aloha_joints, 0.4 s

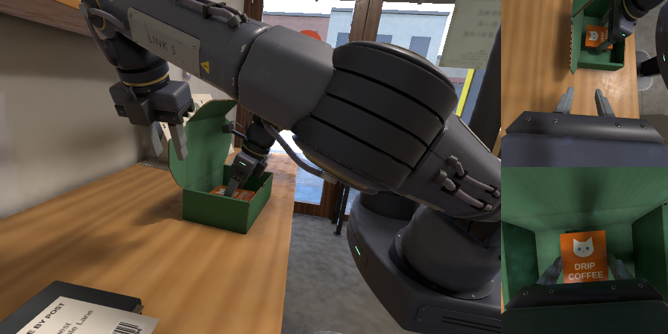R joints -7 49 35 100 -73 58 87, 495 -1 861, 36 -4 -93, -12 -99 0, 83. L joints 33 58 83 58 -53 101 -69, 569 209 1010, -5 -44 -90, -99 11 0, 40. Torso joints 447. Base. Camera 355 634 1125, 15 -95 -28, -98 -18 9
[0.579, 1.017, 1.444, 1.010, -0.919, 1.756, -1.207, 0.37, -0.127, 0.850, 0.606, 1.752, -1.279, 1.019, 1.526, 0.76, 0.447, 0.000, 0.000, 0.000]

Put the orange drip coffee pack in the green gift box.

[0.579, 1.016, 1.445, 1.010, -0.918, 1.757, -1.207, 0.37, -0.118, 0.893, 0.593, 1.766, -1.339, 0.993, 1.575, 0.71, 0.447, 0.000, 0.000, 0.000]
